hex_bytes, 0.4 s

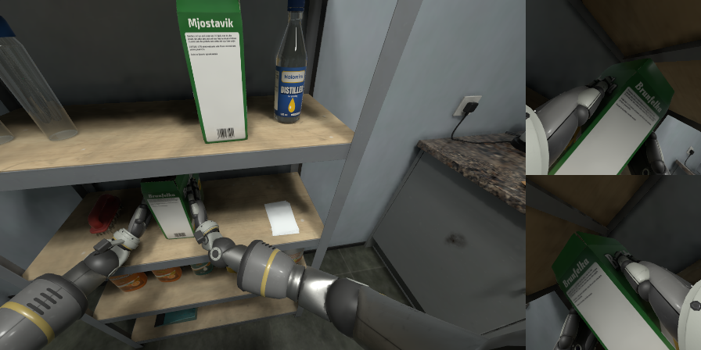R -258 412 380, -98 -8 17, 18 -28 94, 30, tips 47 87 62, 22 125 76, 3 134 79, -16 126 77, -33 104 70. L -269 411 377, 92 -7 38, 38 28 -88, 30, tips 47 -88 62, 22 -125 75, 3 -134 78, -15 -126 76, -33 -104 70. Camera 1343, 0 62 78, 100 0 0

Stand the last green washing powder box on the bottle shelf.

90073F87A88D84A779D2C7F28017FF8047C382F80B7E082A8008008007F87F28069028AC88084280388FD1C80180C80780B82582A80482D82D7FE8368387FE80A80C
